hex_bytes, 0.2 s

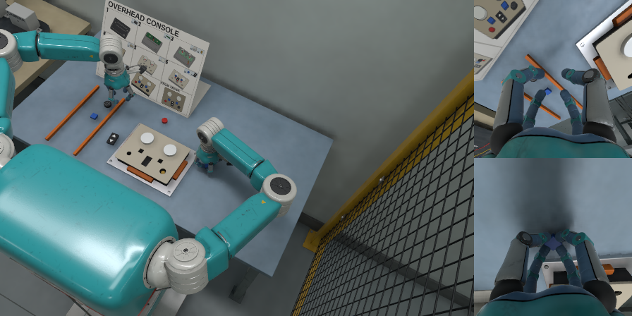R 30 1157 629, 0 100 0, -98 0 -22, 16, tips 0 -14 122, 14 0 123, 0 15 122, -15 0 122. L -289 1058 833, -2 100 0, 92 1 -40, 40, tips 0 27 123, 26 0 123, 0 -27 123, -26 0 123. Base. Camera 1166, 10 86 49, 99 -12 0

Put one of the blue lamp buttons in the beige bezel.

7FF802773800800800FDA800800800800800800800800800800800800800800800800800800AEE800800800800800800800800800800800800800800800
